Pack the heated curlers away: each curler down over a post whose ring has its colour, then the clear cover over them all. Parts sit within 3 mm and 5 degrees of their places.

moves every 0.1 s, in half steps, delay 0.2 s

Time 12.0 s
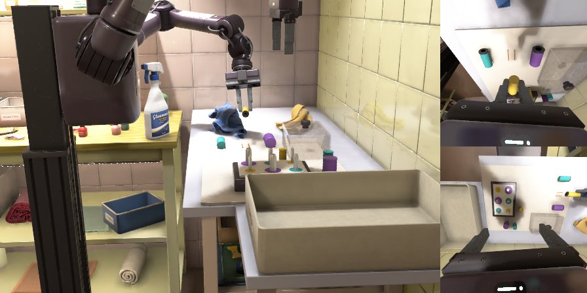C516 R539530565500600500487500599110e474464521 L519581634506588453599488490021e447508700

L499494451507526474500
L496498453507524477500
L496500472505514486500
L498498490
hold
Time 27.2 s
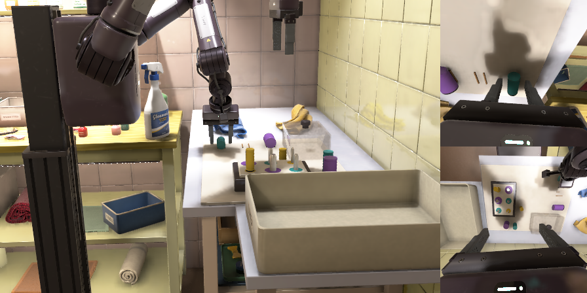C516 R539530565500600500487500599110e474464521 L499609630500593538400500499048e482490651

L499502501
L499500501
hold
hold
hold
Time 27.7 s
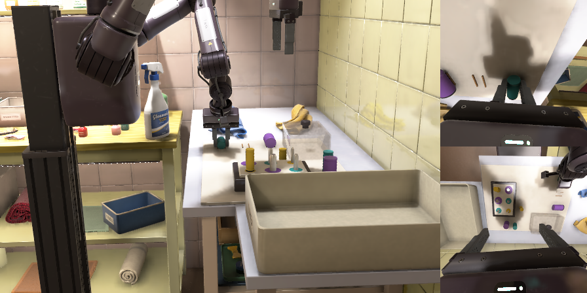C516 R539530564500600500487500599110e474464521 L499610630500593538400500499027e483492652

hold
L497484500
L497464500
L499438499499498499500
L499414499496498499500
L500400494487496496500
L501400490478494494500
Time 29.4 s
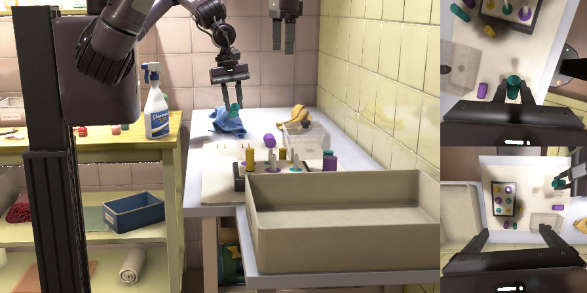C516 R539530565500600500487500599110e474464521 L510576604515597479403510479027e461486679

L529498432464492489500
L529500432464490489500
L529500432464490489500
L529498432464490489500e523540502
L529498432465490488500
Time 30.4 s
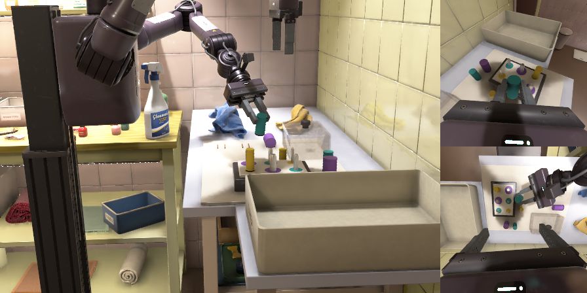C516 R539530565500600500487500599110e474464521 L528576565540556428411505455026e474512682

L512500463475494491500
L507500477484496494500
L501500487490498496500
hold
hold
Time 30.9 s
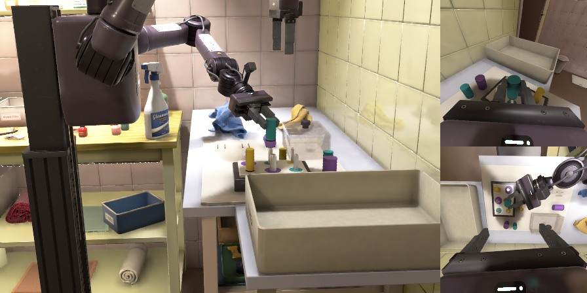C516 R539530564500600500487500599110e474464521 L532576556547538420414500449026e478521680

hold
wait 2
L497506500
L497514500503500500500
L499520499
L499522499
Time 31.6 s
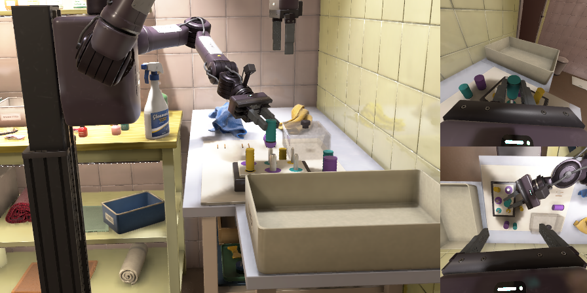C516 R539530565500600500487500599110e474464521 L532577556547537420414500449026e478523680

L497524500
L497524500
L499526499
L499528499
L497530500
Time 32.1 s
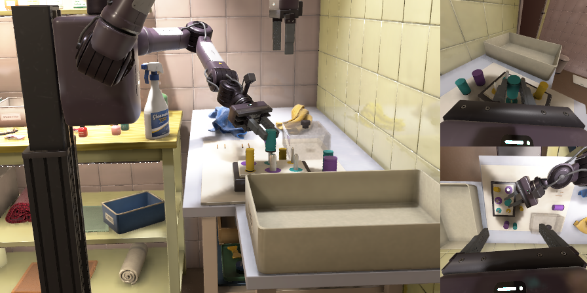C516 R539530565500600500487500599110e474464521 L532584556547538420414500449026e479526679

L497526500
L497518500
L499510499500500500510
L499506499500500500508
hold
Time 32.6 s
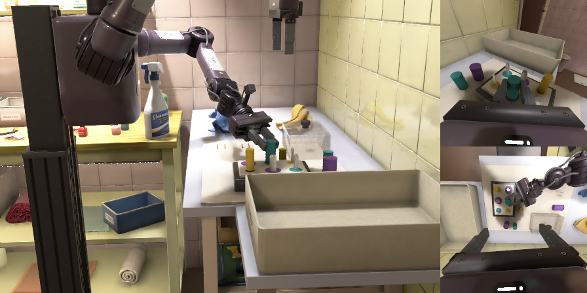C516 R539530565500600500487500599110e474464521 L532591556547538420414500449026e480531677

L497500500
hold
hold
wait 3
L499484499
L499470499
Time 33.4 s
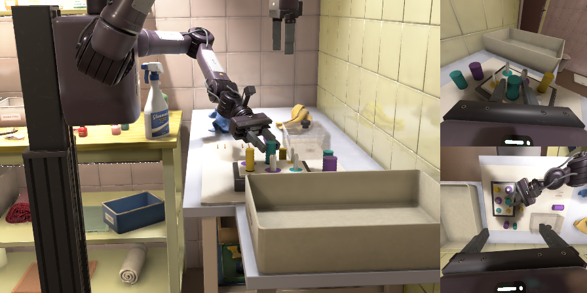C516 R539530565500600500487500599110e474464521 L532592556547538420414500449034e480532677

L497454500e497470506
L497448503501500501510e495462506
L499462513510504504500
L502482528519506506500
L503492545526508507500
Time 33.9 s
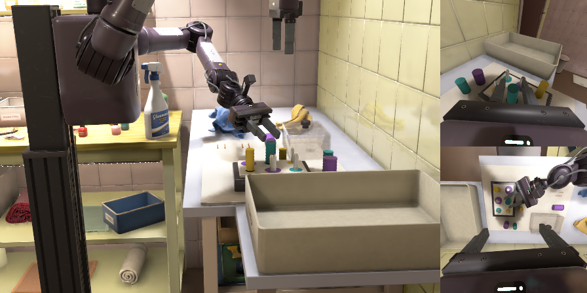C516 R539530565500600500487500599110e474464521 L532583557547538420414500449034e479526679

L502498561530512508500
L504498571532512510500
L506500575533510511500e480444504
L506500578535510509500
L506498578533512508500
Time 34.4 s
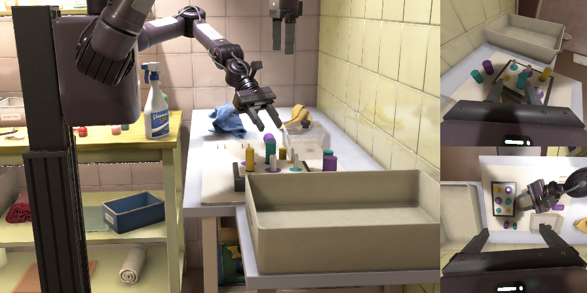C516 R539530565500600500487500599110e474464521 L533581570537560429409505458044e474512683

L504498576532512510500
L506500578535512509500
L504500576535512509500
L506500575535512509500
L506500575535512509500
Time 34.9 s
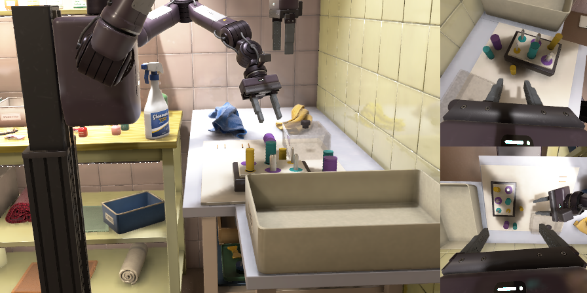C516 R539530565500600500487500599110e474464521 L535581593524582448405509470044e469500682

L504502576533510511500
L506510578532510510500
L506516578533512508500e522496469
L504524571535512509500e531510469
L502532564535512509500e536514463
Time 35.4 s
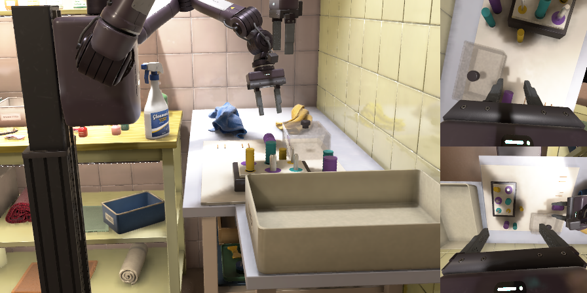C516 R539530565500600500487500599110e474464521 L537582614511596475402507483044e470491675

L503530548533512508500e539512454
L502526531530510508500e538508445
L498518514524508506500e531504450
L497508503517504505500
L497502500509502502500
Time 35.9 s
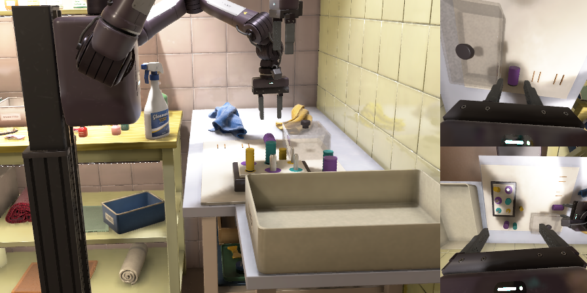C516 R539530565500600500487500599110e474464521 L539590630501600507400501496044e479493663

hold
hold
hold
L499512499
L499528499
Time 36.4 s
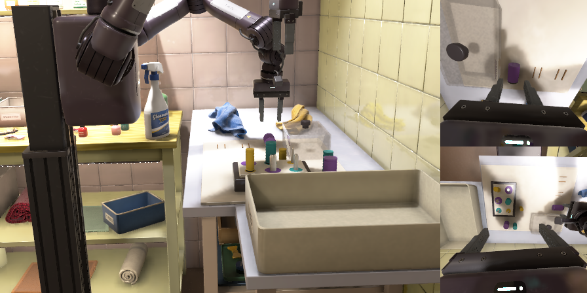C516 R539530565500600500487500599110e474464521 L539591631499599512400500498044e480493660

L499542499
L499550499e517538502
L496554499e517548508
L497550500e516542503
L497540500
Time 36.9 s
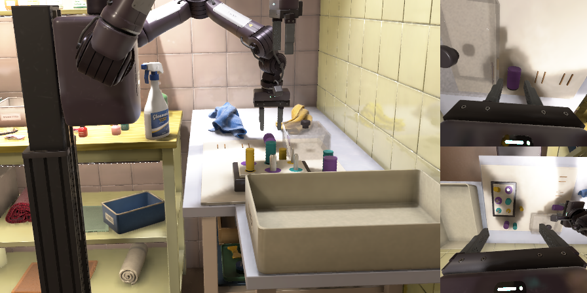C516 R539530564500600500487500599110e474464521 L539600631499599512400500498044e483498660

L499528499500500500483
L499518499
L497508500
L497502500
hold
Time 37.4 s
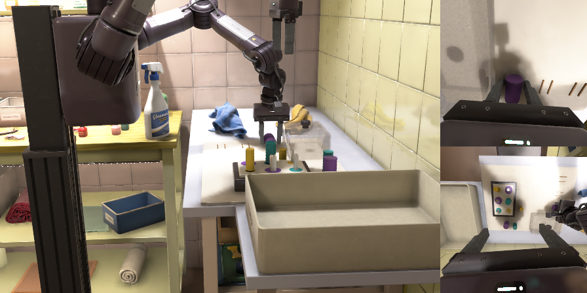C516 R539530565500600500487500599110e474464521 L539610631499599512400499498044e486505661

hold
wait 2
L497484500
L497466500
L499438499
L497416497
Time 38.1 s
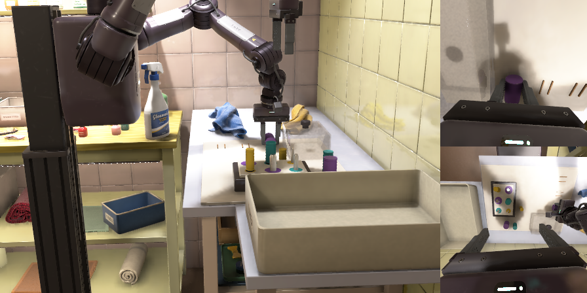C516 R539530565500600500487500599110e474464521 L539609631499599512400499498034e485505661

L497402497499500499500
L495400493494502500500
L492410482485504502500
L490428469476504506500
L485456454469506507500
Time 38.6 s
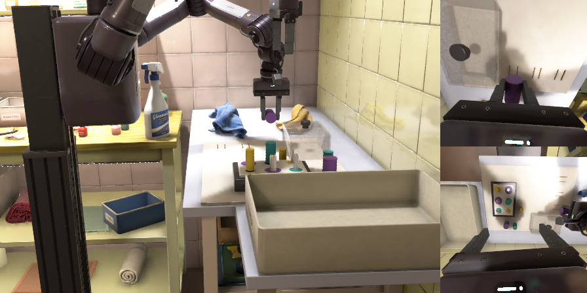C516 R539530564500600500487500599110e474464521 L538587630500600510400500499034e479494663

L481480443465506506500
L480494439465506506500
L479498436465508506500
L479500433463508505500
L479500433463506505500
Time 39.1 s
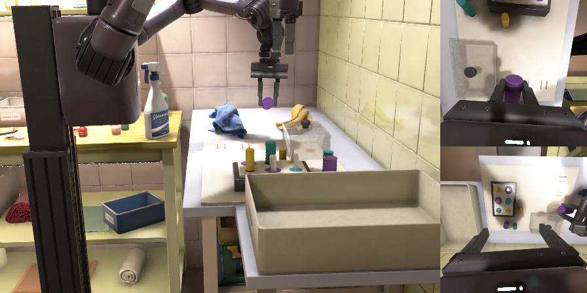C516 R539530565500600500487500599110e474464521 L534576615493597478400494506034e475496672

L478498435465506506500
L478498435464506508500
L481500434462506506500
L479500436463508505500
L479498436465508506500
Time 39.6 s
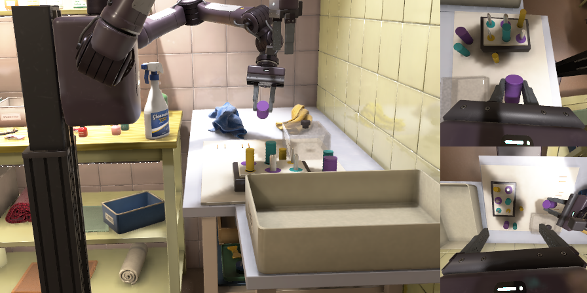C516 R539530565500600500487500599110e474464521 L529576599486586450401492514034e475505677

L478498435465506506500
L479498433463506505500
L479498436463506505500
L479500436465506506500
L479500433465506506500
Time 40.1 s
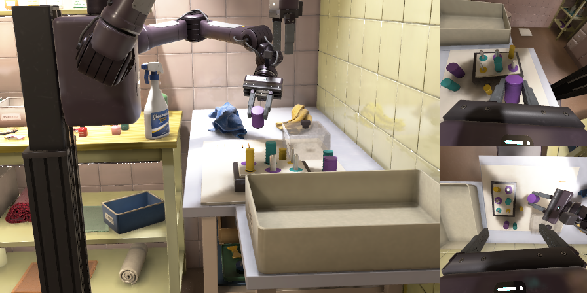C516 R539530565500600500487500599110e474464521 L523576579476560424403493525034e477522680

L479498433465508506500
L479498436463508505500
L481500443463506505500
L483500453465504506500
L487498467475504504500
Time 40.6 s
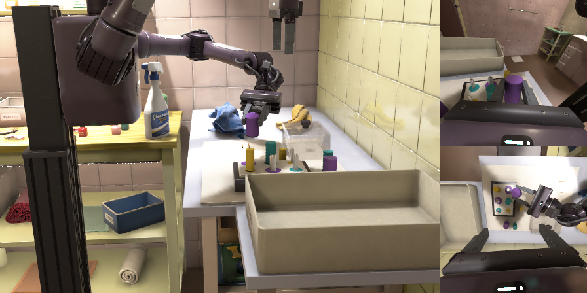C516 R539530565500600500487500599110e474464521 L519576563468533411406496533034e480536677

L493498481485504502500
L495498490493502502500
hold
hold
hold
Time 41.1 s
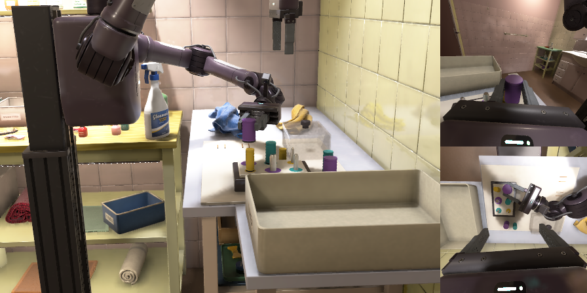C516 R539530564500600500487500599110e474464521 L516576555464512408407500536034e481546672

L497508500
L497518500
L496522499
L496522499
L499522499
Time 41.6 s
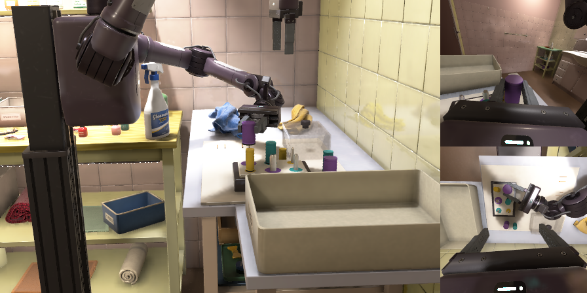C516 R539530564500600500487500599110e474464521 L516579555464512408407500536034e481547672

L499522499
L499526499
L497530500
L497530500
L497526500
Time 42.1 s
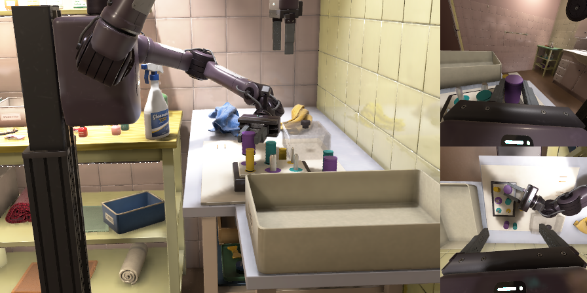C516 R539530564500600500487500599110e474464521 L516587555464512408407500536034e481550670

L497518500
L499512499501500499510
L499506499501500499509
hold
hold
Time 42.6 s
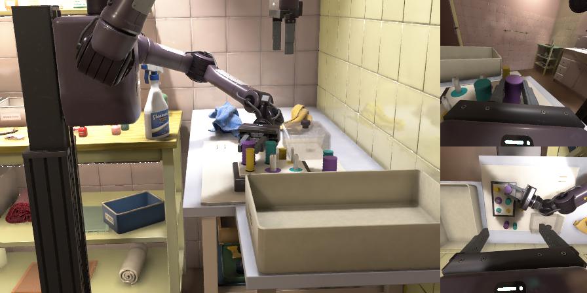C516 R539530565500600500487500599110e474464521 L516592555464513408407500536034e481551669

hold
hold
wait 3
L497482500
R499500499500500500460 L497462500
R501506501501496499460 L499432501
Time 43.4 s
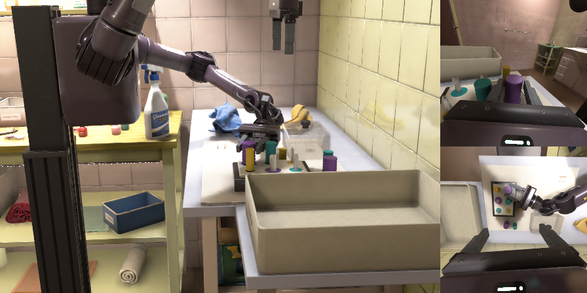C516 R539530564500600500487500599110e474464521 L516592555464513408407500536043e481550669

R507516501503492497460 L499412507501500499500
R516530501503488494500 L500418524510500495500
R526544501504482493500 L503438545517500493500
R537562504505478491460 L508466572519500493500
R546576506505476488461 L511490593522500493500
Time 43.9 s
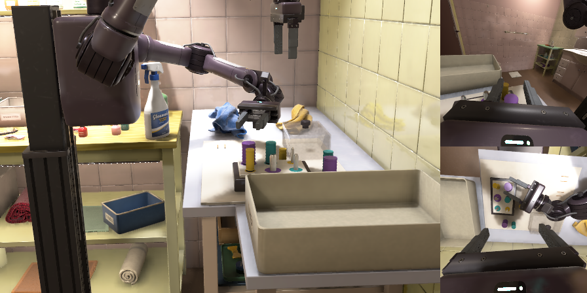C516 R541534565502600501481499598102e477466518 L516574557465517408407501536043e480543675

R551582508505476488500e553550480 L511498604524502492500
R553584507507476490500e560562481 L512498607525502490500
R553586507507476490500e557568484 L512498607525500490500
R553586504505476488500e549566490 L512500607525500490500
R551586506505476488500e540558498 L512500610524502492500
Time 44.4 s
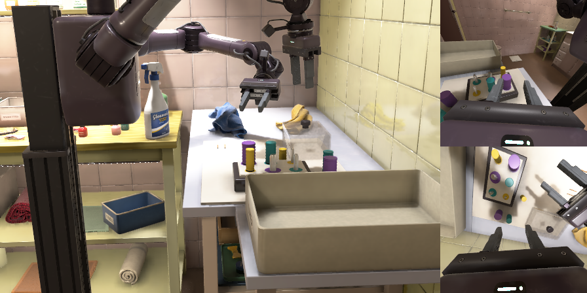C516 R556558567510599508457497590049e492481511 L520570586467541415407500536043e471522687

R548584506508476488500e537558498 L512500610524502492500
R540582503507476490500e535564494 L512500610525500490500
R531578501505476488500e528556493 L512500607526500491500
R520566502505476488500 L511498599526502491500
R510550501505478491500 L510498584524502492500
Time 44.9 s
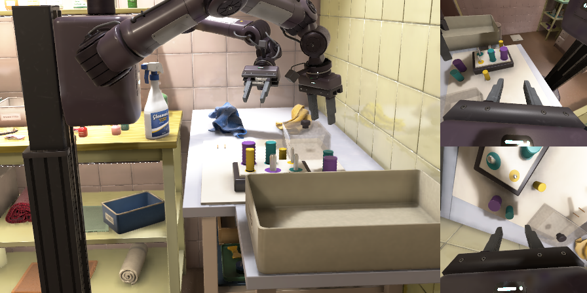C516 R569579568516597516439498579049e500494509 L524570613472559425407501536043e466509689

R504532498504486493500e511534488 L506500559519502493500
R500518497503492494500e508528488 L502500537514502494500
R499508499 L499500516508500497500
R499500499501498499500
R497498500
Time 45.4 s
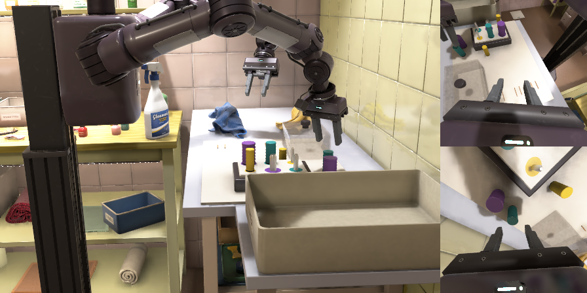C516 R572592569521595522427500568049e503503505 L527570633476574437407500536043e464497685

L499500499
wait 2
R497498497
R496496496 L497500497
hold
L497498497
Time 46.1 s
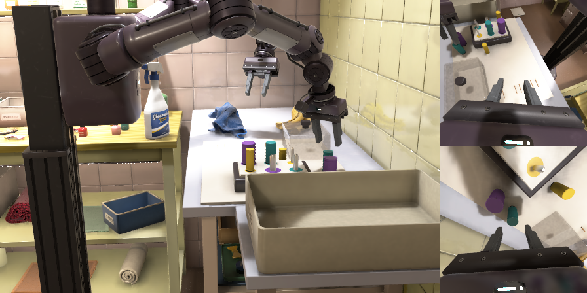C516 R572593569521595523426500567049e503503504 L527570634476575438407500536043e464496685

hold
hold
R499510499
R499524499
R499534499
R497538497
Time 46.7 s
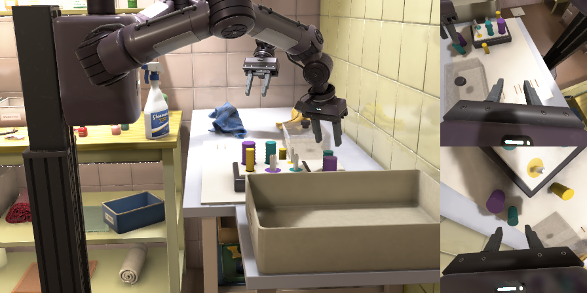C516 R572594569521595523426500567049e503504504 L527570634476575438407500536043e464497685

R497534497
R496528499500500500471
R497516500 L497498497
R499508499
hold
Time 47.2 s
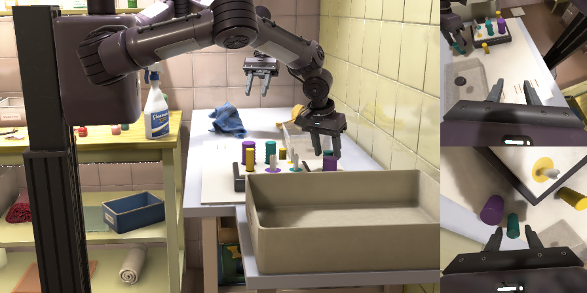C516 R572603569521595523426500567049e505509505 L527570634476575438407500536043e464497685

hold
hold
hold
hold
R499482499500500500504
R497464497
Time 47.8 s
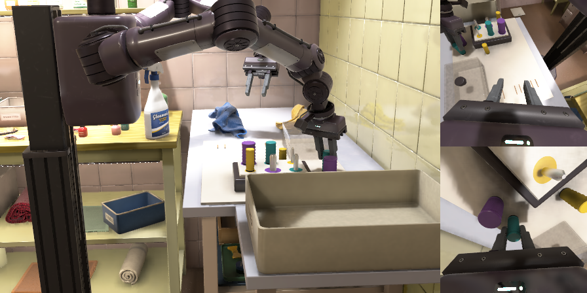C516 R572604569521595523426500567027e505509505 L527570634476575438407500536043e464497685

R497436497e492470503
R494414497e486456504
R487408488e481454491
R475418477e477462477
R459444458e473474455
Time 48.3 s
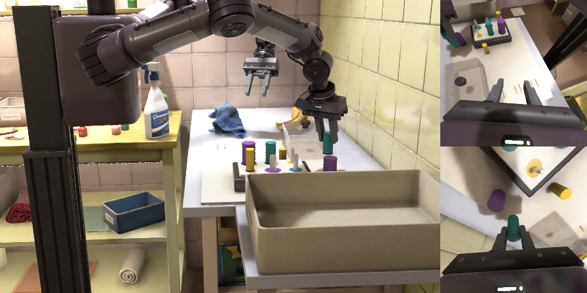C516 R572588568521595523426500567027e503502504 L527570634476575438407500536043e464497685

R444470442e467484435
R432488432e460492424
R427496429e456502420
R433500434e456508429
R443500444e463516440
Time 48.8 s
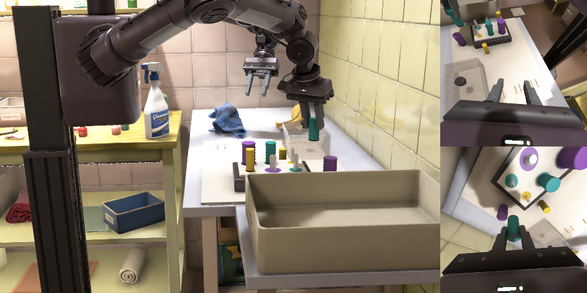C516 R558578554521595523426500567027e493495488 L527570634476575438407500536043e464497685

R460500461e476522457
R475500477e489518477
R488500489
hold
R497498500
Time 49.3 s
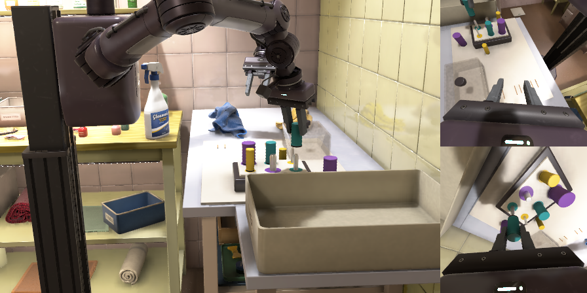C516 R546578543521595523426500567027e483499472 L527570633476575438407500536043e464497685

hold
R497500500
R499508499501500499500
R499516499
R499520499501500499500
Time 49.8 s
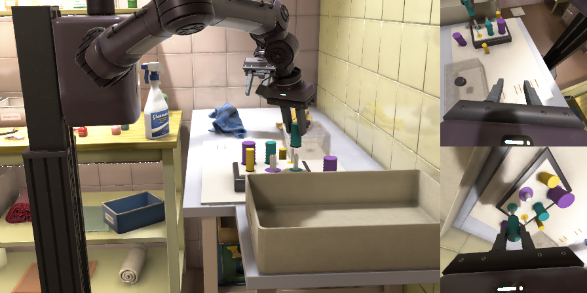C516 R546579543521595523426500567027e483500471 L527570634476575438407500536043e464497685

R499522499
R497522500
R497522500
R497526500
R497530500
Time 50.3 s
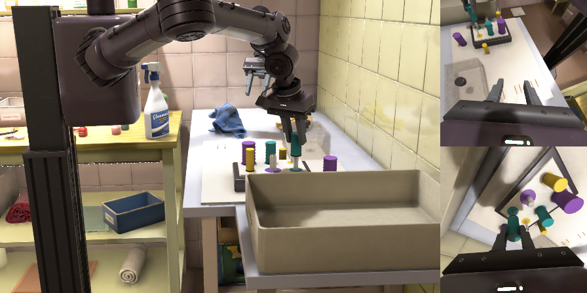C516 R546585543522595523426500567027e483502471 L527570634476575438407500536043e464497685

R497528500
R497524500
R497518500
R497512500500500500510
R497506500500500500508
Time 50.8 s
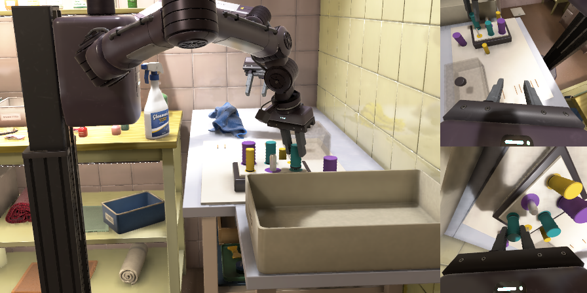C516 R546592543522595524426500567027e485505471 L527570634476575438407500536043e464497685

hold
hold
hold
hold
hold
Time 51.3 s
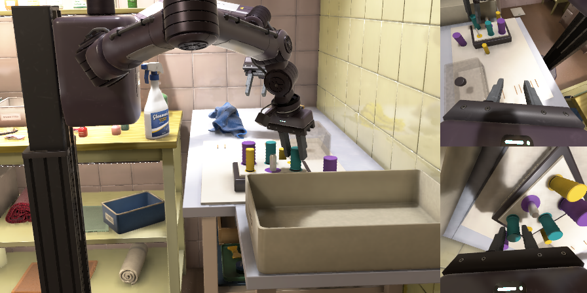C516 R546594543522595524426500567035e485506471 L527570634476575438407500536043e464497685

hold
R499486499
R499470499e497484503
R497454500e495478503
R500448503500500500521e496478507
R515462508
R531484514
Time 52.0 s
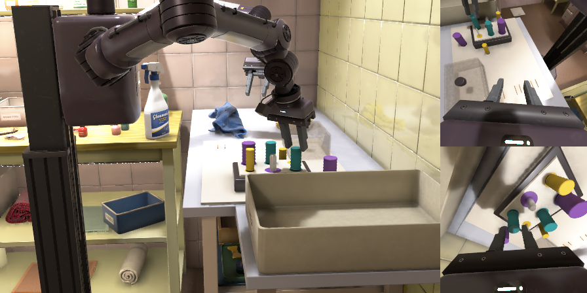C516 R546586543522595524426500567035e484503471 L527570634476575438407500536043e464496685

R548504524
R566514532
R573522536499500501500
R568528534
R551528527e537514557
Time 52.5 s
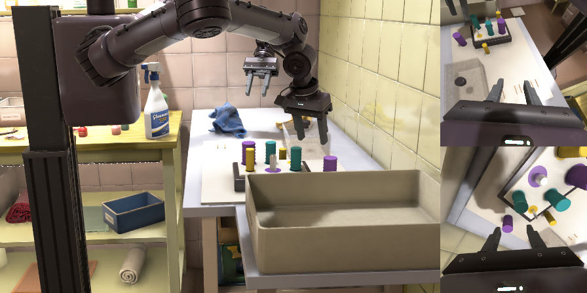C516 R561586550521595523426500567056e494502484 L527570634476575439407500536043e464497685

R533524517e525510544
R516516506
R504508501
hold
hold
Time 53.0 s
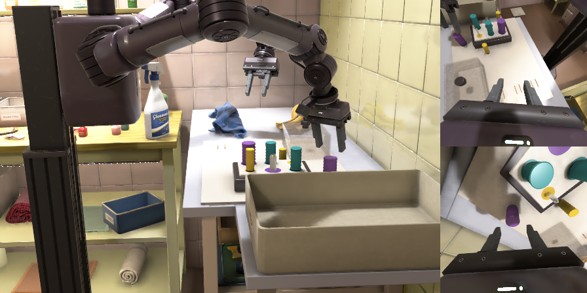C516 R570592554521595523426500567056e499504492 L527570634476575438407500536043e463497685

hold
R499512499
R499524499
R499534499
R499536499
R496534499
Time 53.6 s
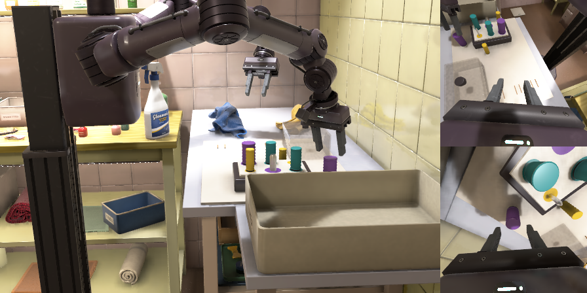C516 R571596554521595523426500567056e500507493 L527570634476575438407500536043e464497685

R497526500500502500472
R499518499
R499508499500500500500
hold
hold
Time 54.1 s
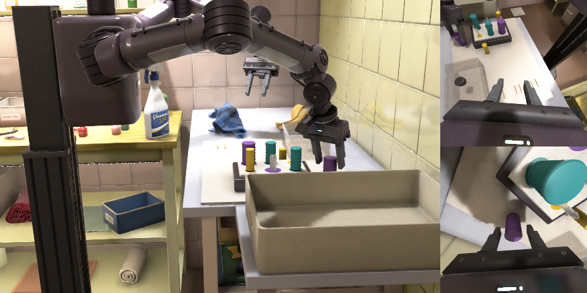C516 R571604554521595523427500568052e501510493 L527570634476575438407500536043e464497685

hold
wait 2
R497484500500500500504
R497464500
R499436499e493468505
R496414499500496500500
